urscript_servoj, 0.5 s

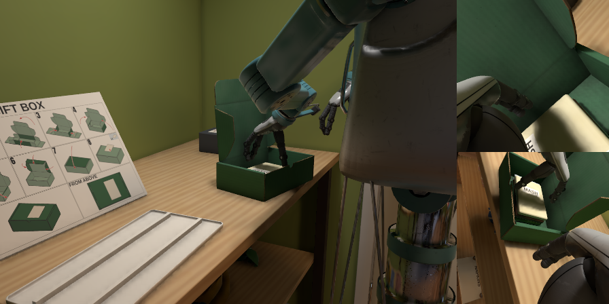R joints -20 96 -11 118 91 -31 -24, 325 -382 943, -12 -13 -98, 67 72 -17, 96, tips 15 -12 123, 22 107 124, 4 107 125. L joints 54 -12 -88 66 14 -76 82, 448 -136 872, 0 -1 -100, -100 6 0, 96, tips 15 12 123, 21 -106 124, 4 -106 125. Torso joints 398. Base. Camera -159 844 1181, 59 -77 -24, -80 -61 0
servoj([-0.3499, 1.6816, -0.1936, 2.0560, 1.5821, -0.5387, -0.4223]) # right
rq_move(0) # right
set_thumb([0.015, -0.012, 0.123]) # right
set_index([0.022, 0.107, 0.124]) # right
set_middle([0.004, 0.107, 0.125]) # right
servoj([0.9499, -0.2014, -1.5286, 1.1453, 0.2377, -1.3192, 1.4334]) # left
rq_move(0) # left
set_thumb([0.015, 0.012, 0.123]) # left
set_index([0.021, -0.106, 0.124]) # left
set_middle([0.004, -0.106, 0.125]) # left
set_torso([0.398])
set_base([0.000, 0.000, 0.0000])

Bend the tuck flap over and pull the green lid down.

servoj([-0.3487, 1.6839, -0.1958, 2.0565, 1.5835, -0.5367, -0.4228]) # right
set_thumb([0.015, -0.011, 0.123]) # right
set_index([0.021, 0.107, 0.124]) # right
set_middle([0.004, 0.107, 0.126]) # right
servoj([1.0677, -0.0617, -1.4928, 1.5588, 0.3433, -1.4491, 1.2513]) # left
set_thumb([0.015, 0.013, 0.123]) # left
set_index([0.021, -0.107, 0.124]) # left
